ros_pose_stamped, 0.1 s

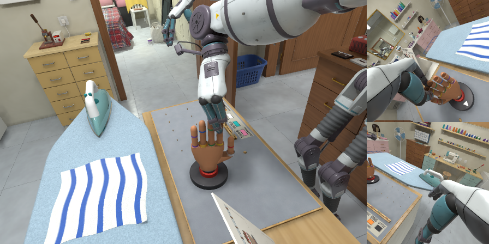R 663 -364 267, -6 25 -97, 97 24 0, 119, tips 21 -14 152, 30 130 154, 6 130 154. L 706 213 207, -19 12 -98, -38 -92 -4, 2, tips 23 -42 153, 24 -74 155, 8 -56 79. Camera 872 661 573, -13 -79 -60, -97 22 -10
right_pose: {position: {x: 0.6625, y: -0.3636, z: 0.2670}, orientation: {x: -0.612, y: -0.780, z: -0.080, w: 0.104}}
right_gripper: {position: 0.1190}
right_thumb: {thumb_x: 0.0214, thumb_y: -0.0135, thumb_z: 0.1519}
right_index: {index_x: 0.0299, index_y: 0.1296, index_z: 0.1536}
right_middle: {middle_x: 0.0058, middle_y: 0.1302, middle_z: 0.1545}
left_pose: {position: {x: 0.7064, y: 0.2125, z: 0.2070}, orientation: {x: -0.975, y: 0.192, z: 0.103, w: 0.042}}
left_gripper: {position: 0.0025}
left_thumb: {thumb_x: 0.0227, thumb_y: -0.0421, thumb_z: 0.1531}
left_index: {index_x: 0.0239, index_y: -0.0741, index_z: 0.1554}
left_middle: {middle_x: 0.0085, middle_y: -0.0558, middle_z: 0.0788}

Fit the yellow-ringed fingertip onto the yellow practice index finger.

right_pose: {position: {x: 0.6619, y: -0.3639, z: 0.2671}, orientation: {x: -0.612, y: -0.780, z: -0.080, w: 0.104}}
right_thumb: {thumb_x: 0.0213, thumb_y: -0.0134, thumb_z: 0.1520}
right_index: {index_x: 0.0300, index_y: 0.1295, index_z: 0.1536}
right_middle: {middle_x: 0.0057, middle_y: 0.1302, middle_z: 0.1545}
left_pose: {position: {x: 0.7059, y: 0.2120, z: 0.2086}, orientation: {x: -0.975, y: 0.192, z: 0.103, w: 0.043}}
left_gripper: {position: 0.0024}
left_thumb: {thumb_x: 0.0225, thumb_y: -0.0411, thumb_z: 0.1531}
left_index: {index_x: 0.0250, index_y: -0.0741, index_z: 0.1554}
left_middle: {middle_x: 0.0084, middle_y: -0.0550, middle_z: 0.0794}
